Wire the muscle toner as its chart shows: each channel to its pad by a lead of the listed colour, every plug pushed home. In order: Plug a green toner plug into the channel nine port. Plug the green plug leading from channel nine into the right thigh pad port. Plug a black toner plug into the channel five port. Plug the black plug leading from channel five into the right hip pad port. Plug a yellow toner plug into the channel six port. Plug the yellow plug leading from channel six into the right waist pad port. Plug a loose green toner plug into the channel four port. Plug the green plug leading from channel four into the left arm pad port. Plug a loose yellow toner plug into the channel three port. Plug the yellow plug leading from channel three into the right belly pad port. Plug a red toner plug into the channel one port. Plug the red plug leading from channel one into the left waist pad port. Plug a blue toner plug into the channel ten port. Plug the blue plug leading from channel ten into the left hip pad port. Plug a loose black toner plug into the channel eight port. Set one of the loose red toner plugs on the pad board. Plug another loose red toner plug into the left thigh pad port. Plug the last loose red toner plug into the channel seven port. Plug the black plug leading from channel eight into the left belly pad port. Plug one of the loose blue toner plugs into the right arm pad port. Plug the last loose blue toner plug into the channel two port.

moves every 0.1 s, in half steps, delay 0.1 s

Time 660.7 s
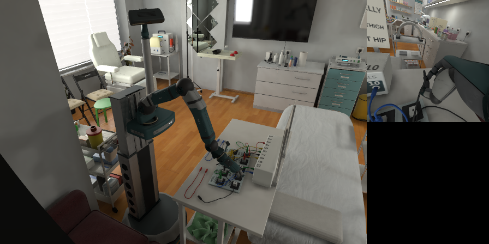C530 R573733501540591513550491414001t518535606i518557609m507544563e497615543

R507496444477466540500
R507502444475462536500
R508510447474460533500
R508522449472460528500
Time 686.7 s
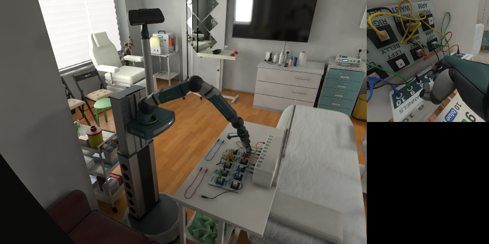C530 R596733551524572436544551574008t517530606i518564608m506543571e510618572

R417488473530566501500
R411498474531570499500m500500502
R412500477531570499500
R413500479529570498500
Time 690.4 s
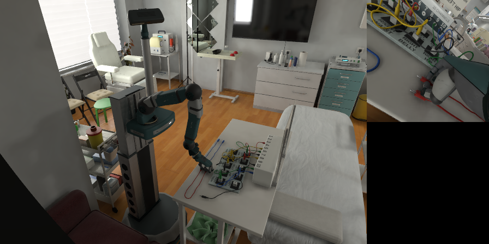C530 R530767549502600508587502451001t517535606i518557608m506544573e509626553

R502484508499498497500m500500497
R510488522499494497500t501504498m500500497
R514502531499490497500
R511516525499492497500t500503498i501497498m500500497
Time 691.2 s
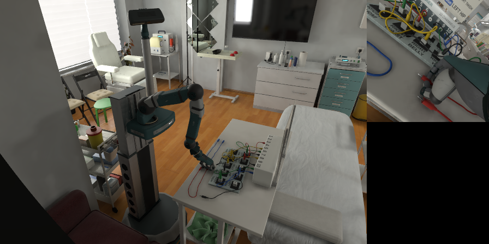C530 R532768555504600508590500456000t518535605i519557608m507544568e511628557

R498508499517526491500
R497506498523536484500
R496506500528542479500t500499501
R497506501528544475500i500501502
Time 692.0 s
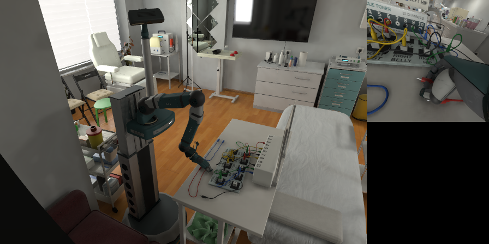C530 R533768556544585529557499418002t518533605i519558607m507543572e515642554

R498508499522526466500t500502499i500498499m500500498
R498508499512514479500t500501500i501500500m500500501
R498508499505506491500t500498500i500502501
R500506500t500497501i500503501
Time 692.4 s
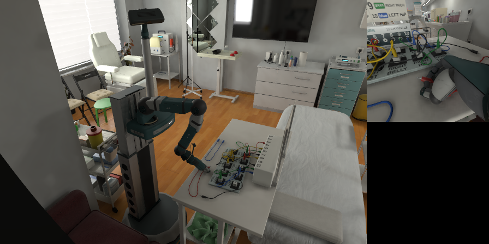C530 R534767556563571531544500410001t518534605i519558607m507544570e516651553

hold
Rt499499500m500500502
Rt499504501i500496501m500500504
hold
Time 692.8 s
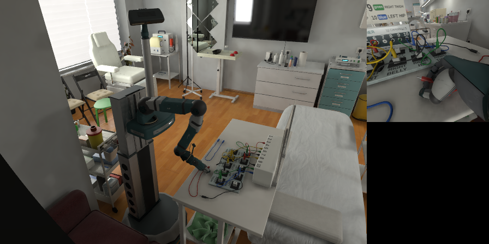C530 R534767556564571531543500410004t518532605i519559607m507543570e516651553

Ri499498501
Rt500501499i500498499
R502508501t499503498i500496498m499500500
Rt500505497i501494497m500500497
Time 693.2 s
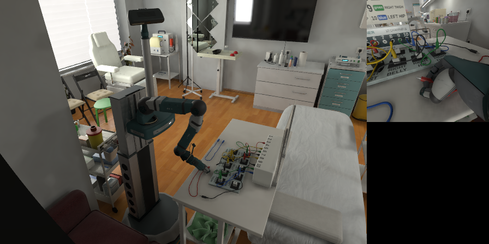C530 R534767556564570530543500410001t518534606i519558608m507543572e516651553

Rm500500497
Rm500500497
R499504502t500505498m500500497
R499490502m500500497
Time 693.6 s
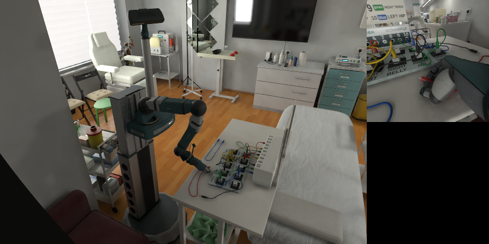C530 R534767556564570530543500410001t519534606i519557607m506543568e516651553

R500472500
R502460501t500504498m500500497
R500460500t500502499i501497499m500501498
R500476500i500498499m500501499
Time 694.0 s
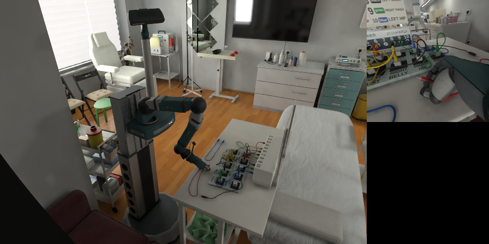C530 R534761556564570531543500410001t518534606i519557608m507543565e515643553

Rm500501501
Rm500500502
hold
R500496500501500503500t500503499i501496498m500500502
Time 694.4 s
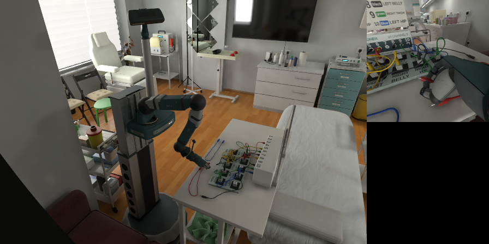C530 R534759556564570531543500410001t518534606i518558608m507544565e515642553

R501474498505500515500t500505498i501494497m500501500
R503448499510500527500m500501498
R507422500516502540500t500506497i501493497
R512406500523504548500t501508496i502492496m500500498
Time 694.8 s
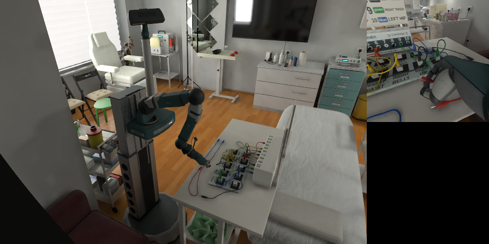C530 R534752556554577535542511410001t518534606i519557608m507545565e507620556

R540410498532516541500t501509496i502491496
R580426498540532527500t501511495i502490494m500500499
R612446498540546514500t501512494i501489493
R625462500537552503500
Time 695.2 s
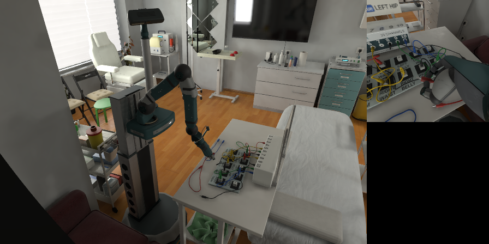C530 R545735556542578547521542412001t518535606i519556608m507545563e493599565

R628470507535554499500t502512494
R627472509535554499500
R626474513532554500500
R627474516532556500500
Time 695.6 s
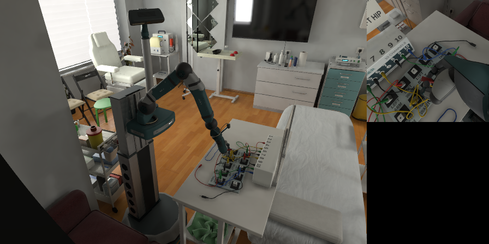C530 R573728557561565545487564424001t518535606i519556607m507545563e499603569

R627478520530556501500
R623486523530556501500
R597520519522544501500
R562564513513528501500
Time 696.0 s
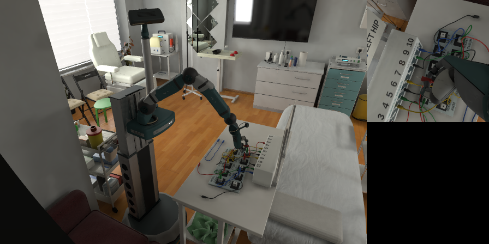C530 R601725561576558530460577451001t518535606i519556607m507545563e508615573

R531590506507516500500
R512596500
R505586496
R506576494
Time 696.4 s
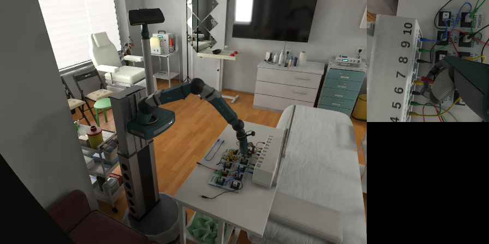C530 R607743562578558525455579459001t518535606i519556607m507545563e516631573

R508558493
R508546493
R506528494t501508496i501493496m500500499
Rt501505498i501496498
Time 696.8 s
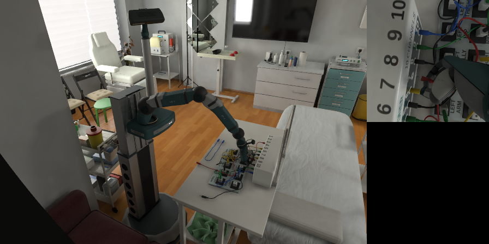C530 R609755561578557525455579458001t518535606i519556607m507545563e519640572

hold
Ri501495498
hold
hold
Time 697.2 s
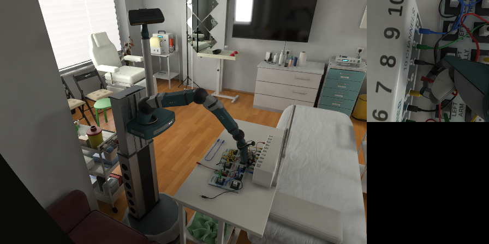C530 R609755561578557525456579458001t519535606i519557608m507545562e519640572

R504496498
R509492496
R509494496500502500500
R506498497
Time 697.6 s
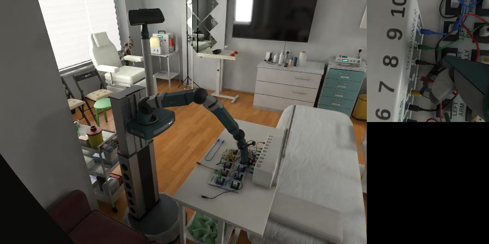C530 R610755560578557525455579458001t519535606i519557608m507545562e519640572

R504500498
R504500498
R505500496
R505500496
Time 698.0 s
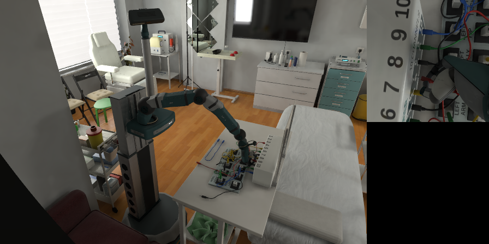C530 R611754560578557525455579459001t519535606i519557608m507545562e519641571

R506500494498494496500t500506497i501494497
R507502492494490494500t500507497i501492496
R504502493496492495500t501508496i502491495
R504500498t502509496i502490494
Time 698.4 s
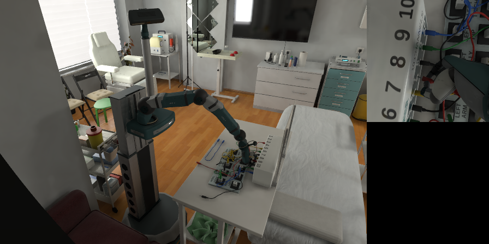C530 R612755559578556527459579455001t516535605i518557608m507545562e519641571

Rt503511496i502489494
Rt503512495i502488493
Rt503511495i502489494
hold
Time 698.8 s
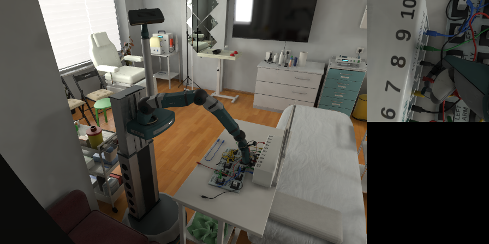C530 R612755559579556527459579454000t516537605i520556607m507545562e519641571

hold
hold
hold
R503498499
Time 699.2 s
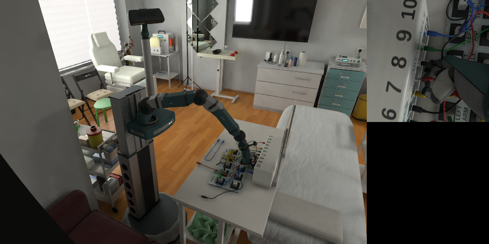C530 R612755559579555527460579454000t515537605i525555607m507545562e519641571

R506496497t506510495i496489493
R510494494t505508497
R507496495t502503499i499496498
R502498497t502500500i507500500
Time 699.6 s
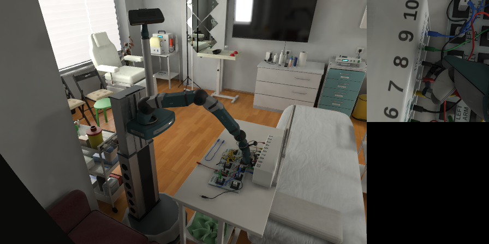C530 R613754559579556527460579454000t513536605i519556608m507545562e519642571

R501502498499500490500t502498501i507502500
R501502498495498481500t502495501i504503499
R496504500495496481500t502492501i499508500m500499505
R496504500496496484500t502493501i494507500m500498507
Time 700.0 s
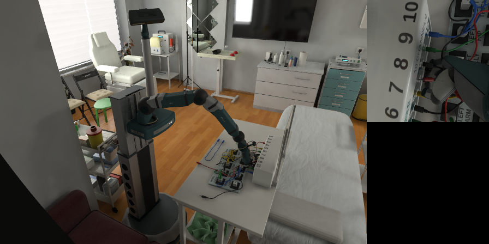C530 R613754558583549527467582452004t515532606i526559608m507545562e519641570

R497504501497498489500t502498500m500499509
Rt501501500i495501500
Rm500500504
Ri498499500m500500502
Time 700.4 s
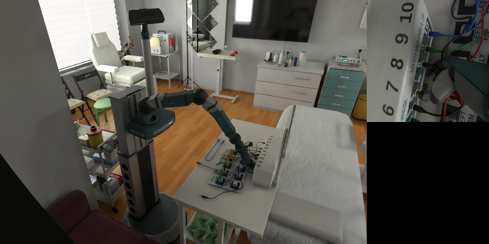C530 R613755558586544527473583450010t517529606i520565608m507543572e519641570

Rm500500502
Ri499500500
Ri499499500
R498500499i499500500
R497500498
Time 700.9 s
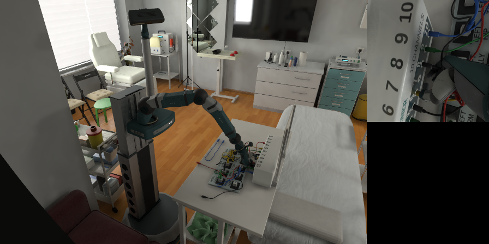C530 R613755558586544527473583450009t517529606i518564608m507543574e519641570

R497498498
R492494498
R474484497500502500500
R456468496t501505500i501495500
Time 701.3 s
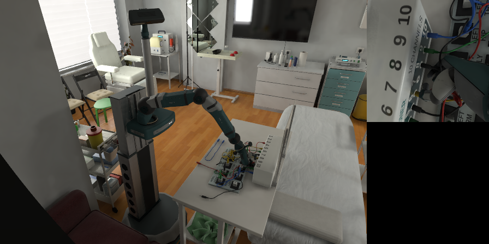C530 R610753557586544526473583451009t517529606i517564608m507543574e518638570

R453434498
R460406502499498502500t500504500i500495500
R457406507488482505500
R447422511479464509500t500501500
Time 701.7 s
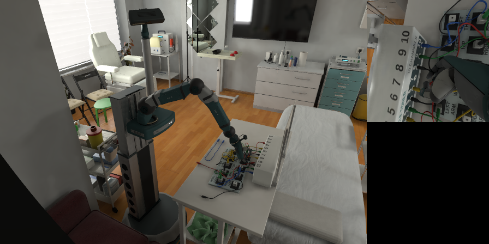C530 R600737558584546529474581447002t518534606i518559608m507543574e511619570

R434456515471448511500t500501500i500499500
R424486519465440512500t500498499i500498499
R419498520464436514500t500501498i501495498m500500498
R419498520464434514500t500499500i500499500m499500500
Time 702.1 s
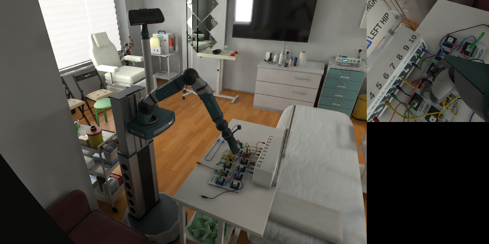C530 R584732562563562547496563423001t518534605i519557607m507543574e503608570

R419498520466432515500t500502500i500498499m500500499
R419498520466432515500t500502501i500502501m500500501
R422498519469434514500
R422500519469434514500
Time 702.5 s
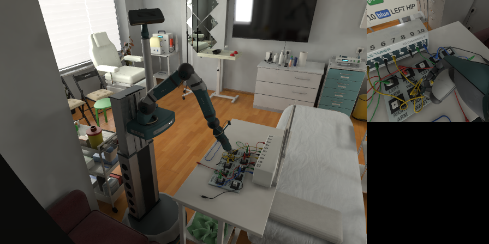C530 R565732566531579552531544416000t518536606i519557608m506543574e497601571

R422500519470432512500
R422500519471430513500
R423498518471430513500
R424498519473430514500
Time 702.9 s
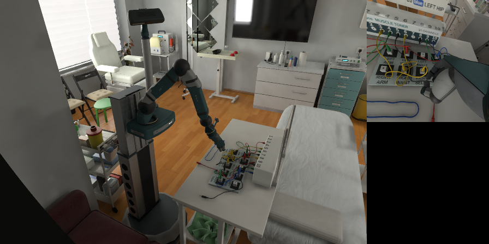C530 R547732569498591540567531433000t518537606i519557608m506543574e491595572

R424500519474430513500
R425506517475430511500
R428528516474434501500
R438556515474442492500
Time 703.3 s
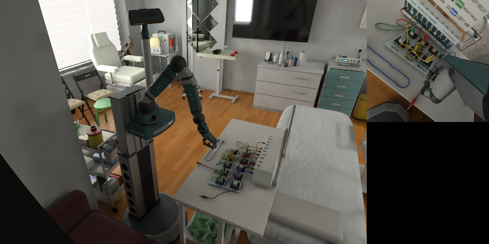C530 R530735571479597515592525468000t518537606i519558608m506543574e489593574

R460584509481462482500
R483602506488484472500
R494602503494496471500
R497588501495500476500
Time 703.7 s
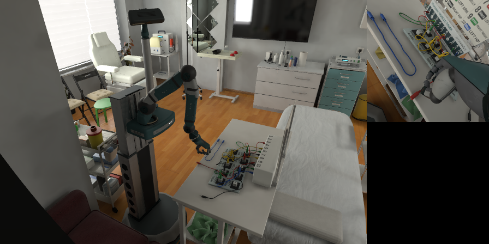C530 R525755572493600501598507484000t518537606i519558608m506543574e507612572

R497570501499500486500
R498554499
R497536485501506498500
R495522469500510500500
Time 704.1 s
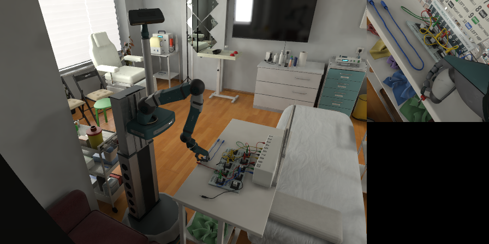C530 R525767571499600500598501482000t518537606i519558608m506543574e514628569

R490508457500514500500
R487502451500516500500
R485500450500518500500
R485500450500516500500
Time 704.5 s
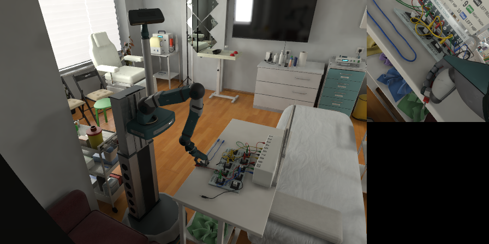C530 R522768562499600500596501471000t518537606i519557608m506543574e513629561

R489502447498516499500i499501500
R494502446498516499500
R502500445500516500500
R506500446500514500500
